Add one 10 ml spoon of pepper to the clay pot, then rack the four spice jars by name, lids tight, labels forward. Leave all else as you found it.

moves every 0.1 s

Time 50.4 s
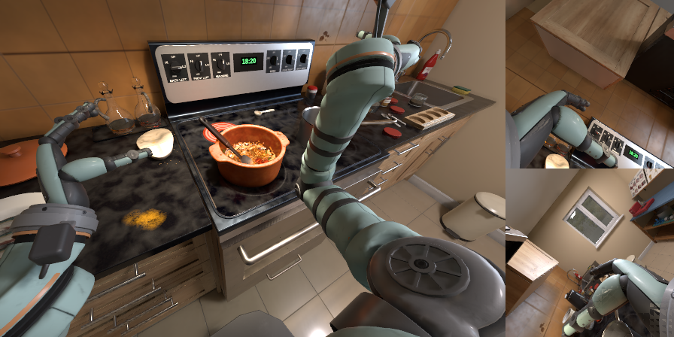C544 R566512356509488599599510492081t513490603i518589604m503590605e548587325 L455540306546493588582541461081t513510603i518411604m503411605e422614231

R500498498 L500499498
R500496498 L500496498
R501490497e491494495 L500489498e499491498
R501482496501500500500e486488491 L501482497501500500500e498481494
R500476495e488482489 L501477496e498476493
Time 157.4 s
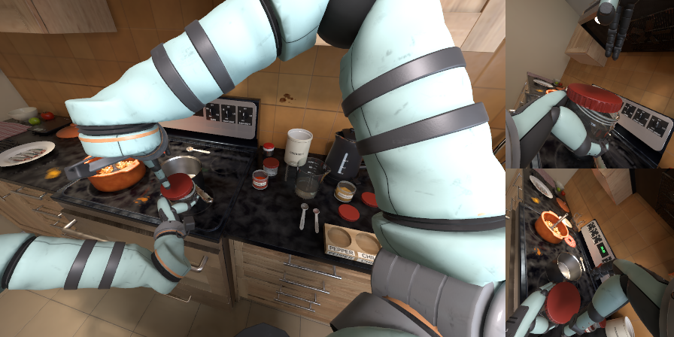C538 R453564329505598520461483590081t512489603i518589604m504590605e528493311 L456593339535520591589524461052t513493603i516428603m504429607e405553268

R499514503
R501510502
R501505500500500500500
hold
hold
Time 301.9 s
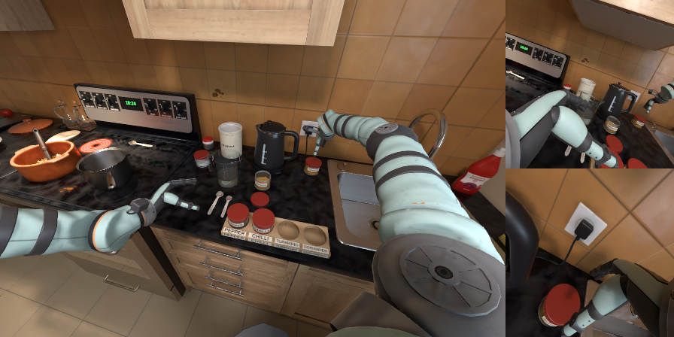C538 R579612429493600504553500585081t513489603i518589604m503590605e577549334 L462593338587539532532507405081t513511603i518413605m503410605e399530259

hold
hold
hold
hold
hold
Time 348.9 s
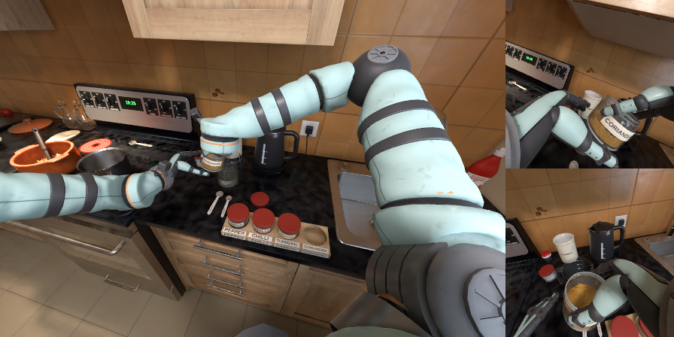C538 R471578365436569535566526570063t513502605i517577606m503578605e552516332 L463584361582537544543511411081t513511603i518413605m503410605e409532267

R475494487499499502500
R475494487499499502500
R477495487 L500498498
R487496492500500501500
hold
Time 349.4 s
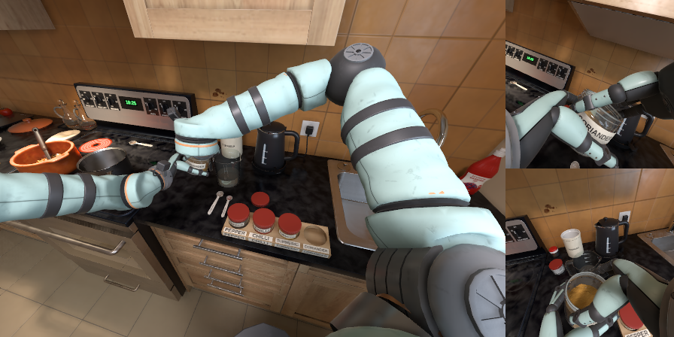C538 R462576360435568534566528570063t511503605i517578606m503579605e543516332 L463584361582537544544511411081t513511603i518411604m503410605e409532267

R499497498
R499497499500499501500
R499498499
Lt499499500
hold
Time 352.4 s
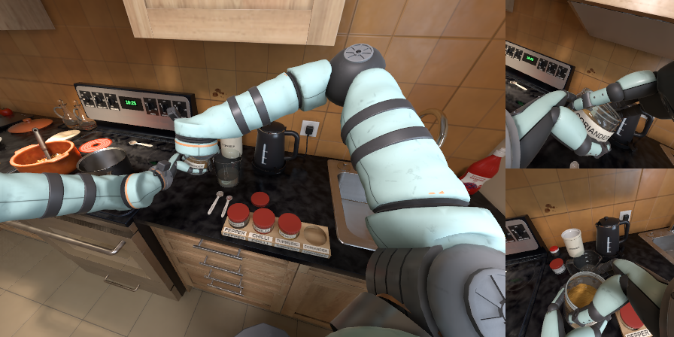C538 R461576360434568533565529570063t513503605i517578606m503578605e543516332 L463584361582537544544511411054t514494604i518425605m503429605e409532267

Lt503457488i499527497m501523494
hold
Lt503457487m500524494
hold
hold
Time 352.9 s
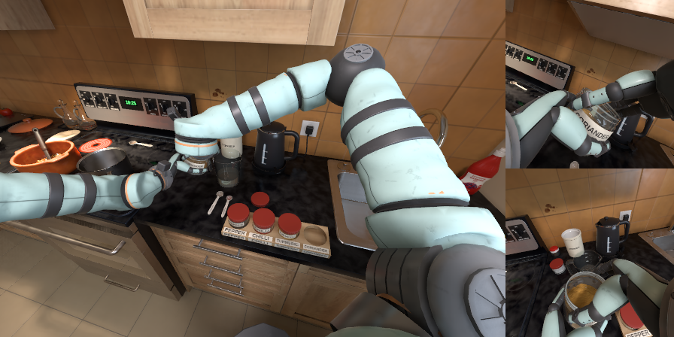C538 R461576360434568533565529570063t513503605i517578606m503578605e543516332 L463584361582537544544511411053t514493604i517426605m503429606e409532267

hold
hold
hold
hold
hold
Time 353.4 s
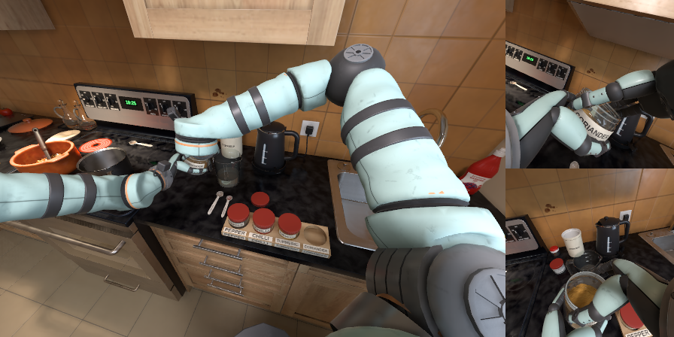C538 R461576360434568533565529570063t513503605i517578606m503578605e543516332 L463584361582537544544511411053t514493604i517426605m503429606e409532267

hold
hold
hold
hold
Rt500528497
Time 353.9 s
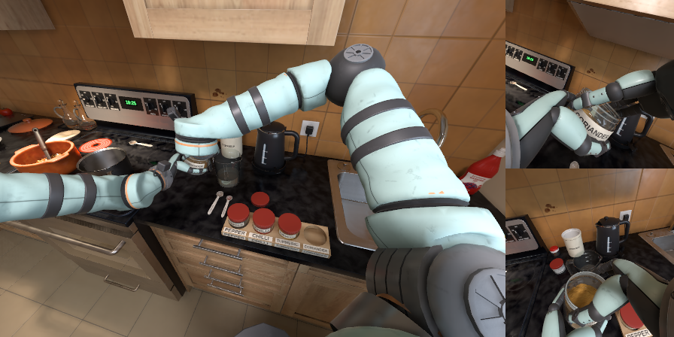C538 R461576360434568533565529570063t513503605i517578606m503578605e543516332 L463584361582537544544511411053t514493604i517426605m503429606e409532267

hold
hold
hold
hold
hold
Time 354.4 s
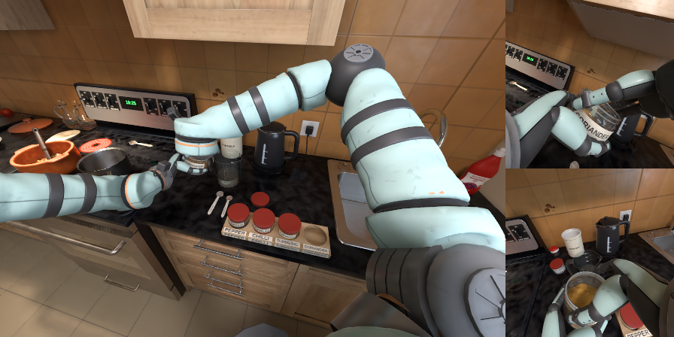C538 R461576360434568533565529570063t513503605i517578606m503578605e543516332 L463584361582537544544511411053t514493604i517426605m503429606e409532267

hold
hold
hold
hold
hold
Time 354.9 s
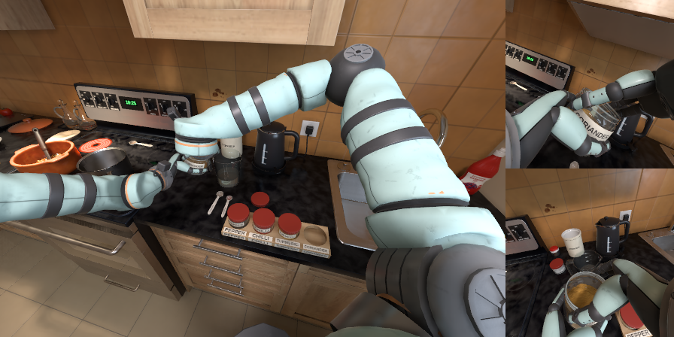C538 R461576360434568533565529570063t513503605i517578606m503578605e543516332 L463584361582537544544511411053t514493604i517426605m503429606e409532267

hold
hold
hold
hold
hold
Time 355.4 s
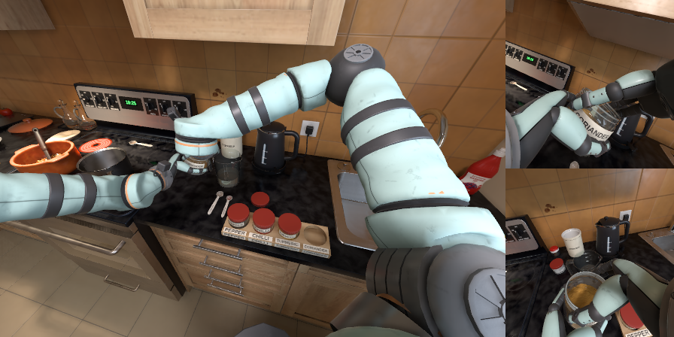C538 R461576360434568533565529570063t513503605i517578606m503578605e543516332 L463584361582537544544511411053t514493604i517426605m503429606e409532267

hold
hold
hold
hold
hold
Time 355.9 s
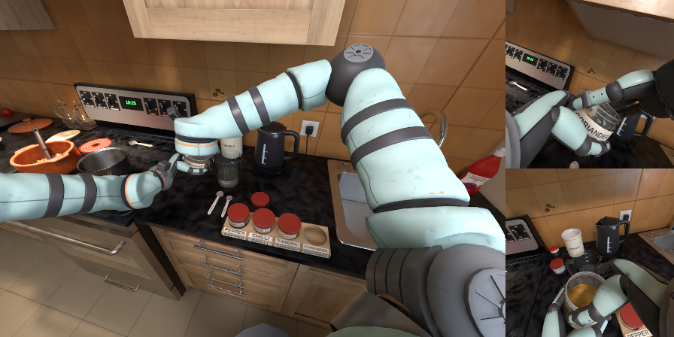C538 R461576360434568533565529570063t513503605i517578606m503578605e543516332 L463584361582537544544511411053t514493604i517426605m503429606e409532267

hold
hold
hold
hold
hold
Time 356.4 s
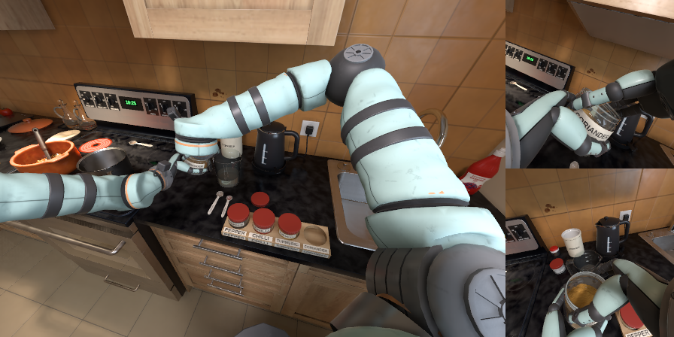C538 R461576360434568533565529570063t513503605i517578606m503578605e543516332 L463584361582537544544511411053t514493604i517426605m503429606e409532267

hold
hold
hold
hold
Rt499527497m502486499
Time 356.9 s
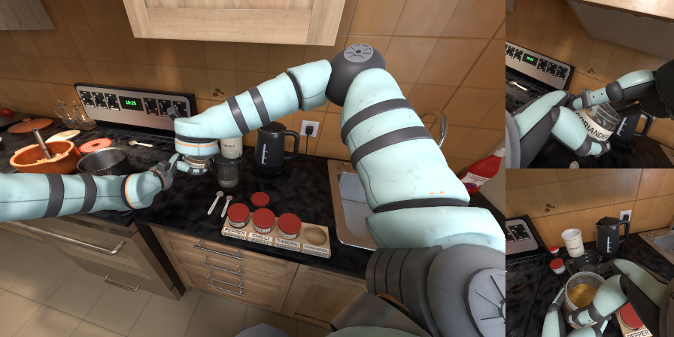C538 R461576360434568533565529570063t513503605i517578606m503578605e543516332 L463584361582537544544511411053t514493604i517426605m503429606e409532267

hold
hold
hold
hold
hold
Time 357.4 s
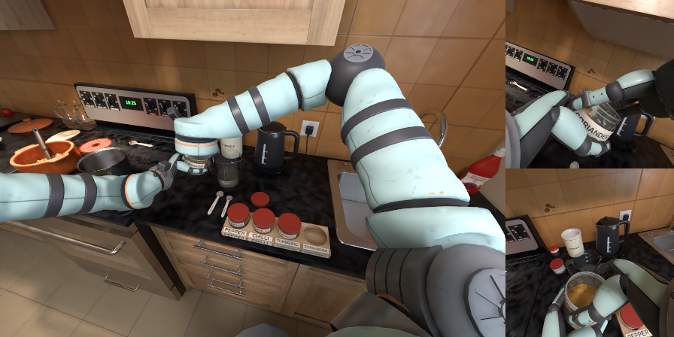C538 R461576360434568533565529570063t512503605i517578606m504578605e543516332 L463584361582537545544511411053t514493604i517426605m503429606e409532267

hold
hold
hold
hold
hold
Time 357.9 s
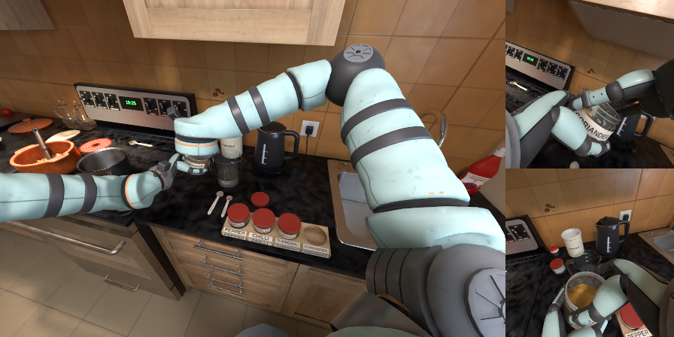C538 R461576360434568533565529570063t512503605i517578606m504578605e543516332 L463584361582537545544511411053t514493604i517426605m503429606e409532267

hold
hold
hold
hold
hold
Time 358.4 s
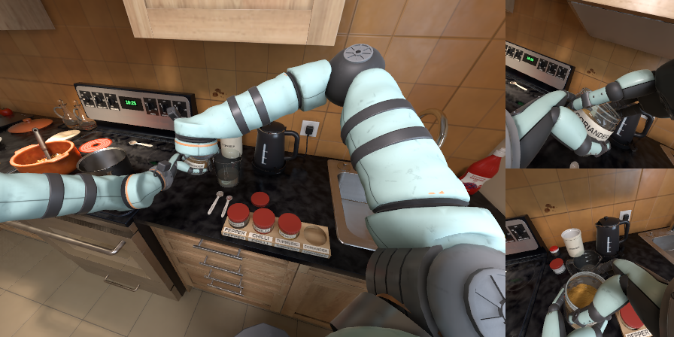C538 R461576360434568533565529570063t512503605i517578606m504578605e543516332 L463584361582537545544511411053t514493604i517426605m503429606e409532267

hold
hold
hold
hold
hold
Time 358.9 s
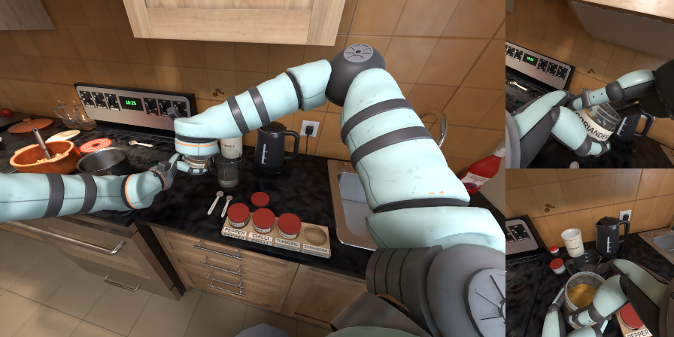C538 R461576360434568533565529570063t512503605i517578606m504578605e543516332 L463584361582537545544511411053t514493604i517426605m503429606e409532267

hold
hold
hold
hold
Rt501527497
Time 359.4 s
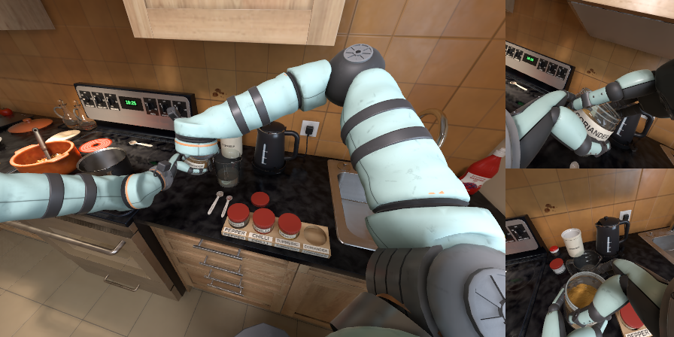C538 R461576360434568533565529570063t512503605i517578606m504578605e543516332 L463584361582537545544511411053t514493604i517426605m503429606e409532267

hold
hold
Lt503457487i500527497m501525494
R500497498
hold
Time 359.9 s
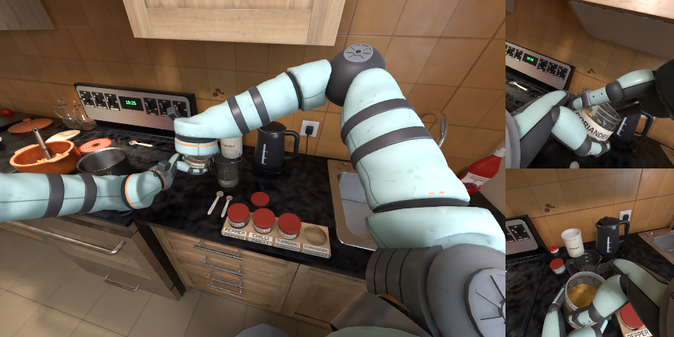C538 R461576360434568533565529570063t513503605i517578606m504578605e543516332 L463584361582537545544511411053t514493604i517426604m503429606e409532267

hold
hold
hold
hold
hold
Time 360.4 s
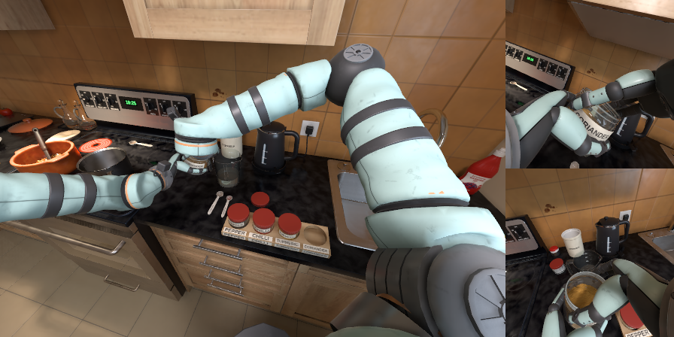C538 R461576360434568533565529570063t513503605i517578606m504578605e543516332 L463584361581537545544511411053t514493604i517426604m503429606e409532267

hold
hold
hold
hold
hold
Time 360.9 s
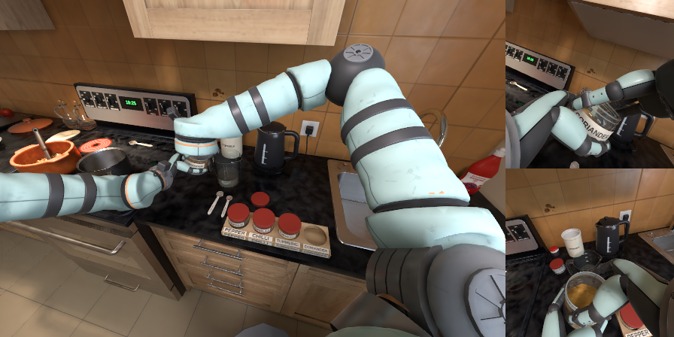C538 R461576360434568533565529570063t513503605i517578606m504578605e543516332 L463584361581537545544511411053t514493604i517426604m503429606e409532267

hold
hold
hold
hold
hold
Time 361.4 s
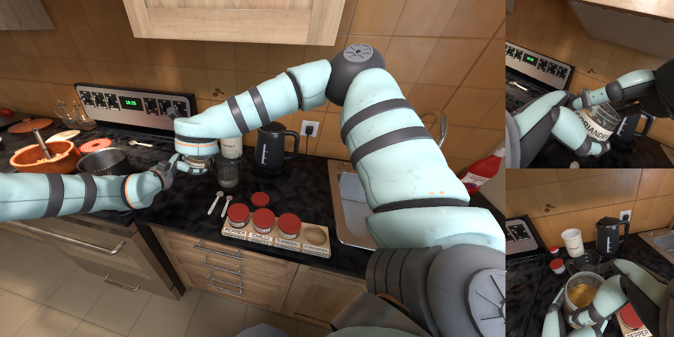C538 R461576360434568533565529570063t513503605i517578606m504578605e543516332 L463584361581537545544511411053t514493604i517426604m503429606e409532267

Rt500518500i499488501m501491500
Rt500504500i500497500m500498500
Rt500499500i500501500m500501500
Rt500499500i500501500m500501500
Rt500498500i500501500m500501500
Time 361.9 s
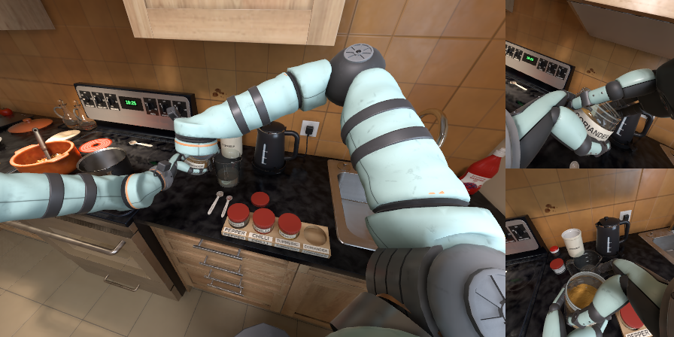C538 R461576360434568533565529570067t512501605i517581605m503581605e543516332 L463584361582537544544511411053t514493604i517426604m503429606e409532267

Rt500498500i500501501m500502500
Rt500492500i500506500m501506500
Rt500490499i501507499m501510500
Ri501506498m500507500
Ri501504498
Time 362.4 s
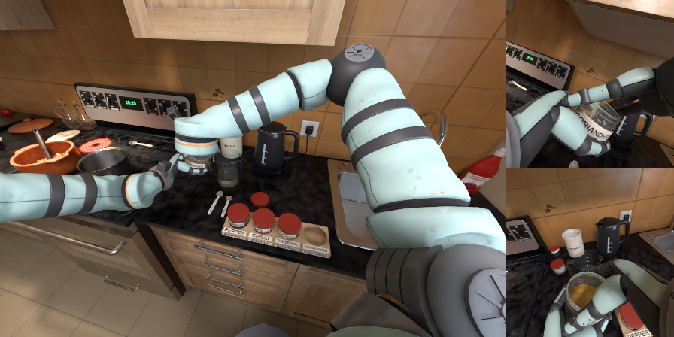C538 R461576360434567533565529571081t512491604i518590604m504590605e543516332 L463584361582537544543511411053t514493604i517426604m503429606e409532267

hold
hold
R501497499t500499500 L500498497
R502491499 L500499495
R505484499i500502499 L500500492
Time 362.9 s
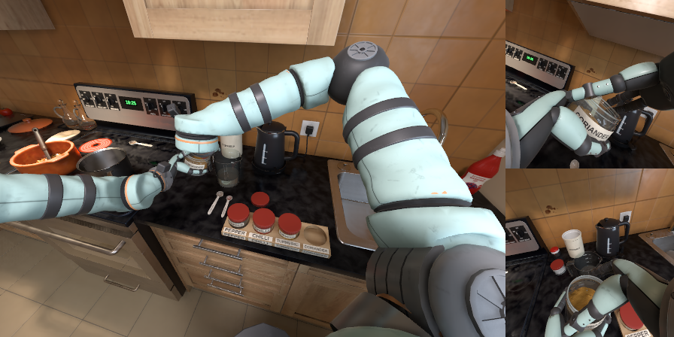C538 R462574360434568533565529571081t512489603i518588604m503590605e544515331 L463584360582537544543511411053t514493604i517426604m503429606e409532266

R509475499i500501500 L500501488
R515475502499500498500 L500502486500501500500
R526491509497500494500 L500503486
R534509516494501490500e519500499 L500503486
R537523520493501488500 L500503487
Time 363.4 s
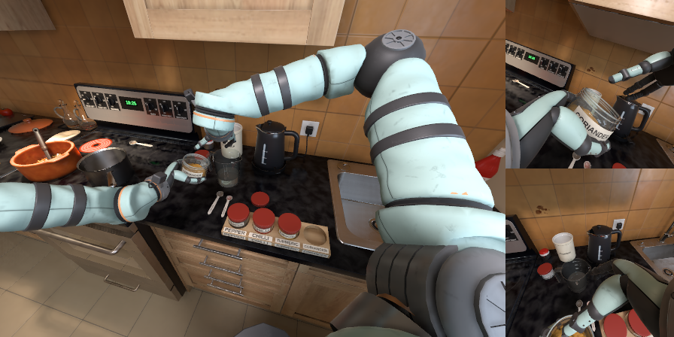C538 R475571366442576529568526569081t512489603i518589604m503590605e553512330 L463587354582537544543511410053t514493604i517426604m503429606e406531265

R538532521493500487500 L499503487500501500500
R537537520492498487500 L499504486
R535539517492497486500 L499503485
R533541514493495485500 L499502485
R531544511494493484500 L499502485500501500500
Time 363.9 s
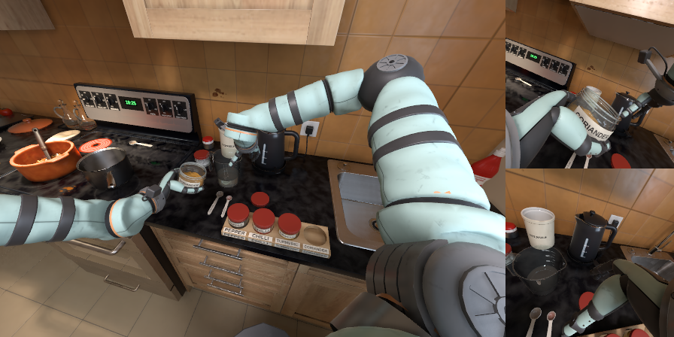C538 R495594376463592513569517570081t512489603i518589604m503590605e560519332 L462589346582537543542511410053t514493604i517426604m503429606e402531262

R528546508494491483500 L499503486
R525548505495489482500 L499503486
R523549503496487482500 L499503486499501500500
R520547502497486483500 L499503487
R515536501498489487500 L500502489
